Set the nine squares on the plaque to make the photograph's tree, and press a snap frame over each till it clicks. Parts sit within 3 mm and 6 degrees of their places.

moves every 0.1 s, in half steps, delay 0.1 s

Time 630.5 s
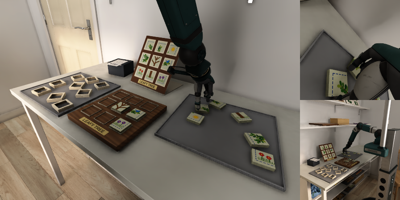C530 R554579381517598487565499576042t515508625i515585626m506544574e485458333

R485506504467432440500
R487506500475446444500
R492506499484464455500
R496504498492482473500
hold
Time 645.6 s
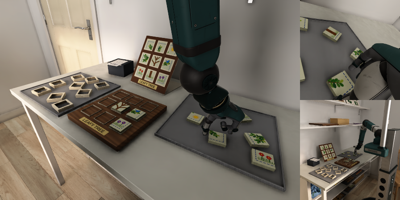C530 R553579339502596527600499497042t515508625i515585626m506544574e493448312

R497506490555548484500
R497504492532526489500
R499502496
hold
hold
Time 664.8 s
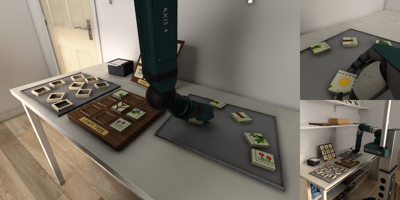C530 R544584364512579560598499480030t515514624i515575625m507543571e490459325

R504494512428426497500
R501496512432418489500t497505500m500501498
R497498512437414479500
R496498511445416473500
R496500508458430471500
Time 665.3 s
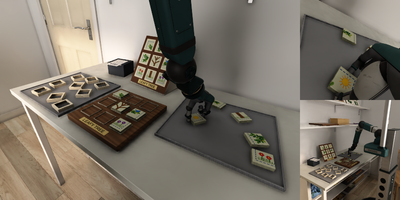C530 R544584364499600504590499544031t514514624i515575625m507544568e487452327

R495500506472448476500t501505500
R495502504485472486500
R498500501
hold
hold
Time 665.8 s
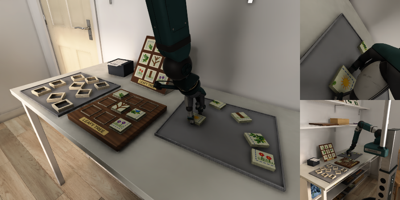C530 R544584365518597484566500575031t515514624i515575625m507544567e486452329

R500484500500500500500
R496466501
R473440508501498502500
R443424517502498506500
R408430531503496510500
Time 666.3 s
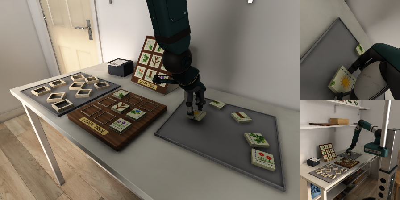C530 R542577365518597485566500576031t515514625i515575625m507544567e484446329

R381452541502494513500
R368484544502492516500
R368510544502494516500
R389534538502494513500
R417544529503496510500
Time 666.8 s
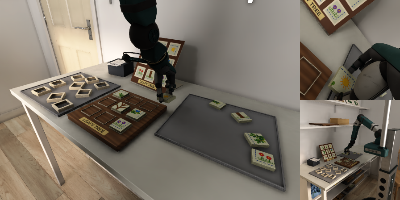C530 R513568375508599488561505579031t515514625i515575625m507544567e471432336

R453532517
R482512509
hold
hold
hold
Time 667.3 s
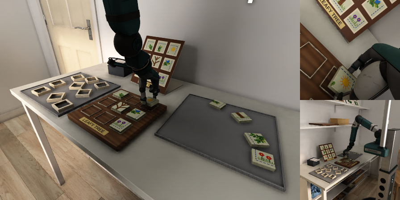C530 R502574379504599489560507580031t515514625i515575625m507544567e469435341

hold
R498514501498498501500
R497526502
R497524502498498501500
R498514501
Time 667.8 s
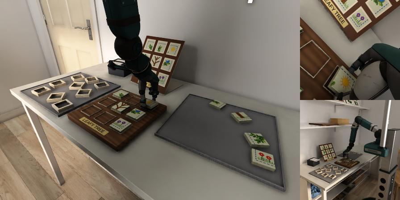C530 R501578379503599488559508580031t515514625i515575625m507544567e469437342

R498504504
R499502506
R498504504505500496500
R497504500507500492500
R498504497507500492500
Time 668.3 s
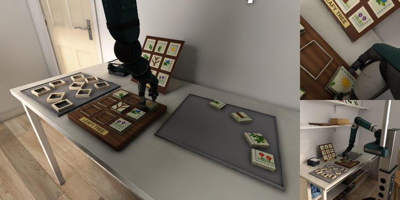C530 R501579380505599490559505581031t514513625i515574625m507544567e470439343

R499504496505500494500
hold
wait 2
R500502500t500503500i500498500
R500504500t500499500i500499500
R500502500t500498500i500502500
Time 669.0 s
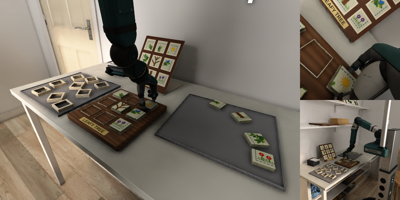C530 R501579380508599493559501581032t514513625i514575625m507544567e470440344

R500500500t500496500i500505500
R500496500t500493500i500511500m500500502
R500490500t501495500i501512500m500499504
R502478499t501499500i501507500m500499505
R506468498500502500500i501501500m500500504
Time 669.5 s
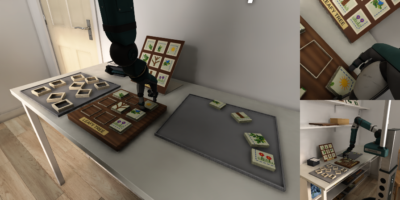C530 R501578379508599493559501581044t515507625i515586625m507544570e470440343

R528464497501510502500i500498500m500500503
R557464493504518505500
R595466487506530508500
R621472482509536508500
R636484478510540507500
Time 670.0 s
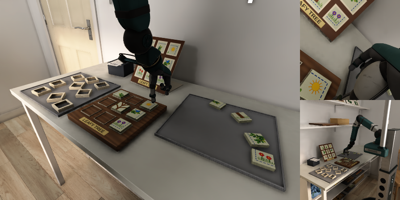C530 R515569378503600496571501571042t515508625i515585625m507543574e471434337

R642492476510540507500
R644498475510540507500
R644500475512538506500
R642506474514536505500
R642514474514536502500
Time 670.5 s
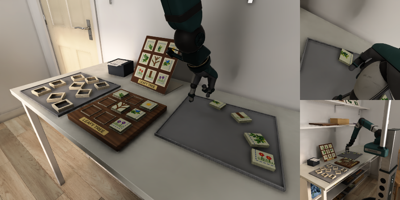C530 R551568373496600506591501543042t515508625i515585625m507543574e483442328

R642526474514534502500
R636536476514532502500
R614548479511524502500
R585550484509518498500
R546536491
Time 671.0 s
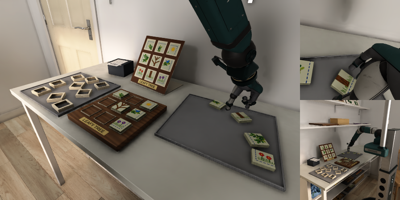C530 R583576368495598518598502517042t515508625i515585625m507543574e493468322

R516514495
hold
hold
hold
hold
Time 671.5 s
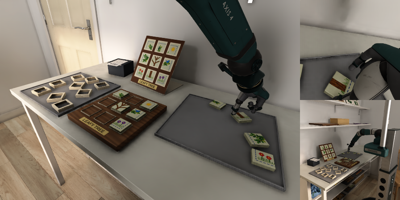C530 R587579367497598519599500515042t515508625i515585625m507543574e494478320

R497510500t500503500i500495500
R497518500
R497522500t500503500i500495500
R500520500t500503500i500495500
Rt500503500i500495500
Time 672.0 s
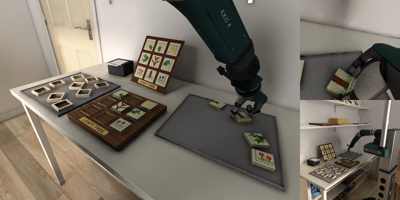C530 R587583367497598519599500515036t515511625i515580625m507543574e494481320

R499506498t500503500i500495500
Rt500504500i500495500
R500500500503504500500t500501500i500499500
R500500497516518501500t500504499i500496499m500500499
R498502494530536500500m500500497
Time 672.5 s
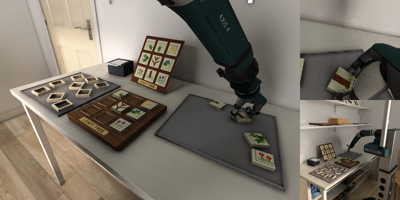C530 R587584367497598521599500513032t515513625i515576626m507543574e493483320

R496504491550552497500t500505499i500495499
R494506489565560494500i501495500m500500497
R493506490564552489500t500505500m500500497
R494508492550536487500m500500497
R496506495530518490500
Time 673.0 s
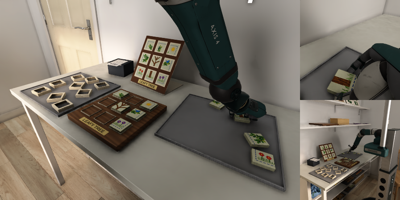C530 R586584366520577560595500469031t515513624i515575626m507544569e494479319

hold
R500500500
R500500500500500500500
Rt500504500i500496500
Rt500501500i500499500
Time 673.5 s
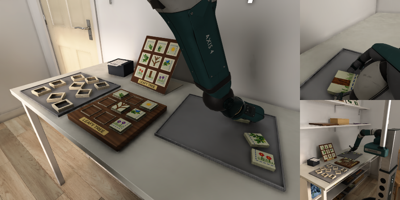C530 R586584366525571566593500464031t515514624i515575626m507544568e494480319

R500502500t500499500i500501500
Rt500497500i500503500
R500498500t500495500i500505500
R500494500t499492500i500511500m500500503
R500488500498498501500t500494500i500509500m500500504
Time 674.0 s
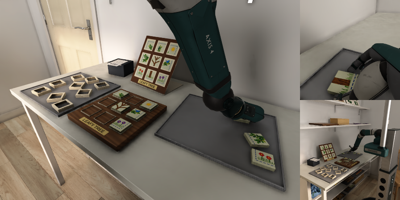C530 R586584366525571566593500464037t515510624i515579626m507543568e494481319

R501480502484490505500t500499500i500504499m500500505
R504472505467478510500t500502500
R507476510447462512500i500499500
R507484512434446512500
R505490514429432505500m500500501
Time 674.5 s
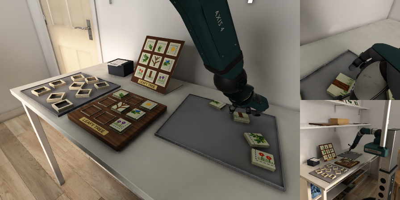C530 R587580366509588547599499484042t515508624i515585625m507543573e494475319

R501494512432422496500
R498498511438418487500
R497498512442416479500
R493500510444416469500
R489502508448418461500
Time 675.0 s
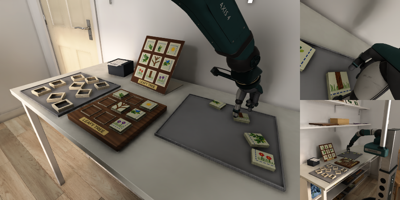C530 R587579367506600492585499552041t515508624i515585626m507543574e493480322

R488504507453422450500
R486506505458430444500
R488506501468448447500
R490504500479464458500
R494504499488482477500
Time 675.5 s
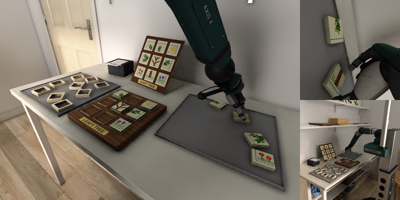C530 R586580368557579475541499591041t515508624i515585626m507543574e492473325

R499502498496494491500
hold
R500500500500500500500
Rt500504500i500496500
R500508503499498498500
R500518503498498497500t500504500i500496500
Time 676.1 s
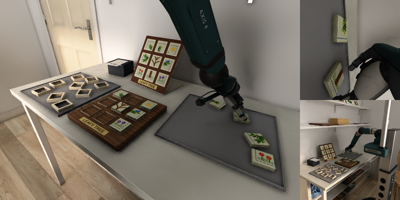C530 R585580368563573476536500593040t515509624i515584626m507543574e491473325

R501524502t500504500i500495500
R501520502i500495500
Rt500504500i500495500
Rt500504500i500495500
R500500500t501501500i500498500
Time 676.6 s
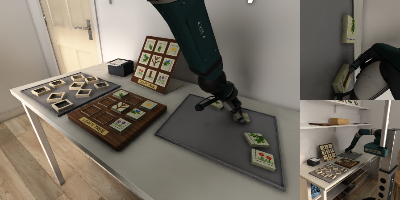C530 R586584368565572476535500594031t515514624i515577626m507543574e491478326

R500500500501502502500t501504499i501495499m500500498
R503498500506510515500i500496499m500500497
R506496501514522529500t500506499i500495499m500500497
R510494500523538545500m500500497
R512494499532554553500t500505500m500500497
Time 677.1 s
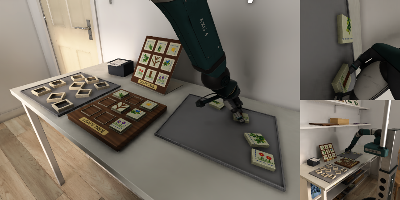C530 R586584368555580475541500591030t515515624i515576625m507543572e491478325

R510494497539566553500m500500497
R511496494543574545500
R508498494548576537500
R505500494547574530500
R505498494540562520500
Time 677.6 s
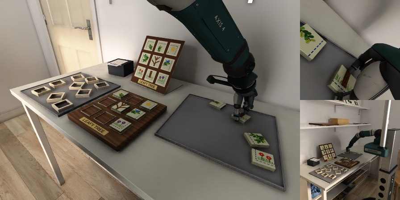C530 R586584368506600492585499553030t515515624i515576625m507543568e492486322

R502500493531544512500
R501500494518524504500
hold
hold
hold
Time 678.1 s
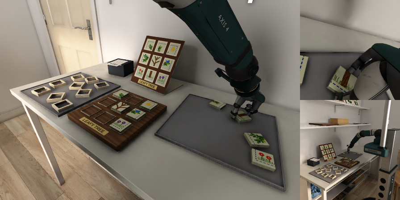C530 R587584368497599515598500521030t515515624i515576625m507543568e493484320

R500486500
R494468499
R466446501498496501500
R429436498497492502500
R389436495496488501500
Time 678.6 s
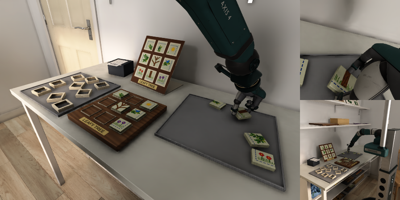C530 R584578367497599515598500522030t515515624i515576625m507543568e493474321

R357448492494484502500
R335466493492480503500
R330482492492478503500
R328494494491476502500
R328498494492474503500
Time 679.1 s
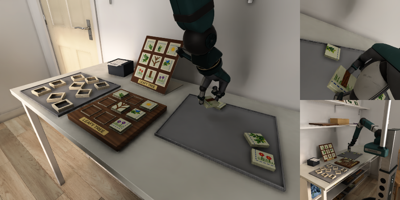C530 R549567365495599509593501535030t515515624i515576625m507543568e484440324

R328502494492474503500
R328502494491472502500
R328504491493470500500
R328508491493466500500
R330518490493464500500
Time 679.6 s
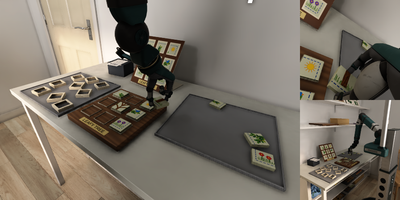C530 R505566362495600502582504557030t515515624i515576625m507543568e472427331

R334524492493462500500
R357532492494466499500
R388534494496470501500
R430526497497482500500
R468512501498492501500
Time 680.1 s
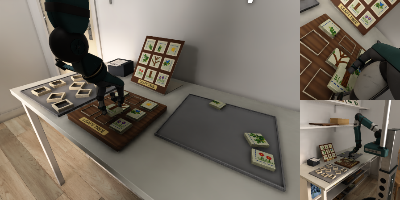C530 R469573359496600495562506578030t515515624i515576625m507543568e462430344

hold
hold
hold
hold
R494506502501502502500
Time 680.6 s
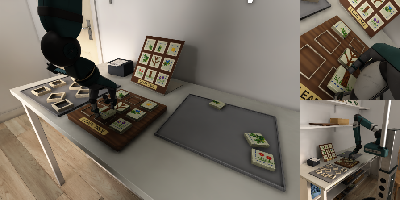C530 R465574359496600494559507580030t515515624i515576625m507543568e460432346

R491514504504502502500
R491518504
R497518502
R500514500
R500508500
